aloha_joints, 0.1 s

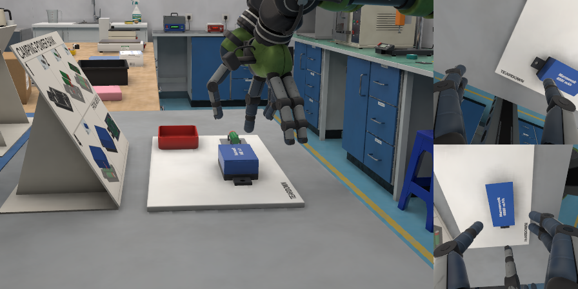R joints -52 9 83 -30 -63 -129, 428 130 951, 0 0 -100, -99 -14 0, 78, tips 0 -48 146, 12 47 147, -12 47 147. L joints 19 -14 107 34 -87 99, 384 269 948, -4 8 -100, 47 -88 -9, 126, tips 0 75 145, 12 -74 147, -12 -74 147. Torso joints 831. Base. Camera 431 1154 1149, 4 -97 -25, -100 -5 1
[0.329, -0.245, 1.865, 0.599, -1.516, 1.729, 1.00, 0.000, 0.075, 0.145, 0.012, -0.074, 0.147, -0.012, -0.074, 0.147, -0.900, 0.149, 1.441, -0.524, -1.099, -2.259, 0.62, 0.000, -0.048, 0.146, 0.012, 0.047, 0.147, -0.012, 0.047, 0.147, 0.831, 0.000, 0.000, 0.000]

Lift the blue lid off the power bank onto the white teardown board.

[0.325, -0.241, 1.860, 0.598, -1.514, 1.732, 1.00, 0.000, 0.075, 0.145, 0.012, -0.074, 0.147, -0.012, -0.074, 0.147, -0.896, 0.152, 1.436, -0.522, -1.095, -2.261, 0.62, 0.000, -0.048, 0.145, 0.012, 0.047, 0.147, -0.012, 0.047, 0.147, 0.831, -0.001, 0.000, -0.001]
